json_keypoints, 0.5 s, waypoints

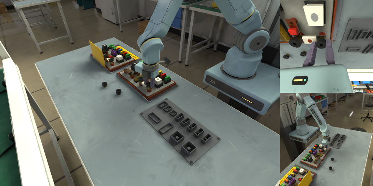R 503 -156 66, -1 0 -100, -24 97 0, 25. Base. Camera 871 319 533, -41 -64 -65, -81 58 -6
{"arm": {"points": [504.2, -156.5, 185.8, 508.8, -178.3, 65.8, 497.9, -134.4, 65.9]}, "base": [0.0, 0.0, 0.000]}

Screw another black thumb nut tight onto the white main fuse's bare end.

{"arm": {"points": [516.8, -161.7, 185.7, 507.3, -168.4, 65.8, 523.5, -155.2, 65.6]}, "base": [0.0, 0.2, 0.000]}
